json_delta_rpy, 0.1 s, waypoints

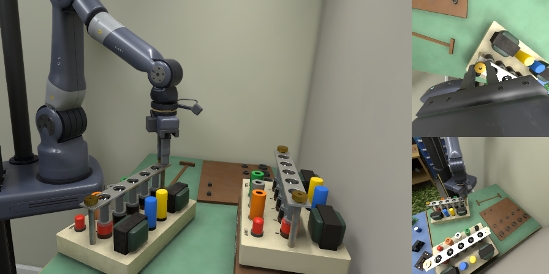R 293 -259 957, 0 0 -100, -6 -100 0, 25. Base. Camera 33 -991 1255, 44 85 -29, 89 -44 7

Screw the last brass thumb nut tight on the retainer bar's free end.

{"arm": {"position": {"x": 0.7, "y": -0.2, "z": 0.5}, "rotation": {"roll": 0.0, "pitch": -0.4, "yaw": -37.4}, "grip": 0.17}, "base": {"forward": -0.2, "left": -0.2, "turn_left": 0.0}}
